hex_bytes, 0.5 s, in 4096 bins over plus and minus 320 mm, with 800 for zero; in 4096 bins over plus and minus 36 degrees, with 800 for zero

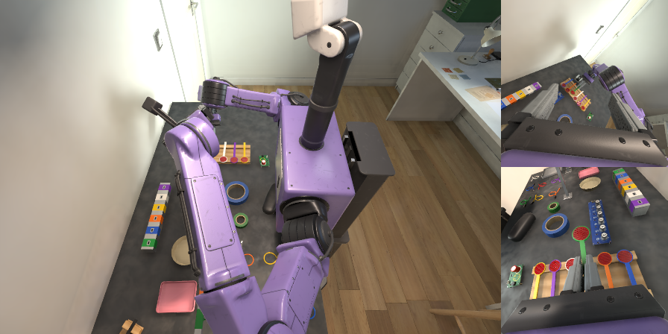R -183 804 800, 6 63 -78, -100 6 -3, 9. L -158 399 457, -28 49 82, 77 -39 50, 94. Base. Camera 915, 0 78 62, 100 0 0

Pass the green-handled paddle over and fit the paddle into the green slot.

B0B863861A26B5A854FFE77972D83E7DC870841483800800800
